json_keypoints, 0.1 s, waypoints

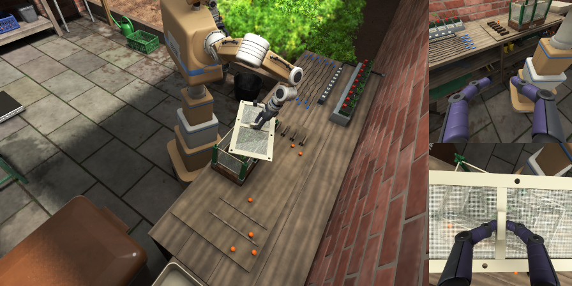R 86 -557 292, -25 23 -94, 63 78 2, 8, tips 0 -11 144, 0 14 146. L 369 339 239, 1 -86 -51, -100 -1 0, 38, tips 0 28 146, 0 -27 146. Base. Camera -433 -1109 1073, 29 54 -79, 90 -43 4
{"right": {"points": [117.0, -584.4, 404.7, 77.4, -568.0, 291.7, 95.4, -545.9, 292.2], "thumb": [0.0, -11.4, 144.4], "index": [0.0, 13.7, 145.6]}, "left": {"points": [368.5, 442.0, 301.0, 340.3, 338.7, 239.4, 398.6, 339.2, 239.4], "thumb": [0.0, 27.7, 146.2], "index": [0.0, -27.2, 146.2]}, "base": [0.0, 0.0, 0.000]}

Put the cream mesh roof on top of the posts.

{"right": {"points": [95.2, -573.3, 382.0, 66.5, -543.1, 269.1, 83.4, -532.4, 269.4], "thumb": [0.0, 23.4, 120.6], "index": [0.0, -36.3, 104.1]}, "left": {"points": [368.2, 442.2, 300.6, 340.1, 338.6, 239.2, 399.6, 339.4, 239.5], "thumb": [0.0, 28.6, 145.3], "index": [0.0, -27.6, 147.0]}, "base": [0.4, 0.5, 0.000]}
